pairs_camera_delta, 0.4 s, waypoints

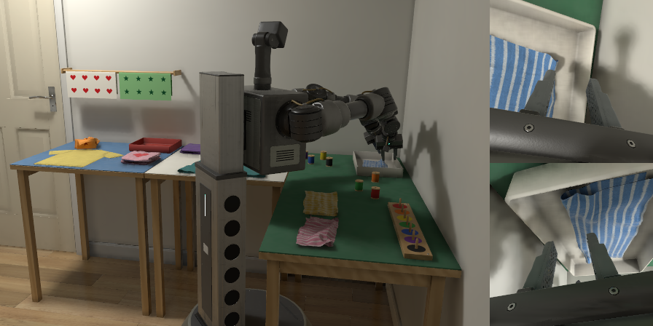R 656 -26 2093, 21 70 68, -97 6 23, 39. L 684 -69 2262, 51 72 47, 86 -38 -36, 40. Base. Camera 1332, 1 -97 -25

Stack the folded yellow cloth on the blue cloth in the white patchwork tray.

R: position x=-17 y=-24 z=-2 rotation rx=-1.2 ry=-0.4 rz=+1.4 grip=+3 | L: position x=-17 y=-23 z=-3 rotation rx=-0.2 ry=-0.7 rz=+2.6 grip=+4 | base forward=+0 left=+0 turn_left=+0.0
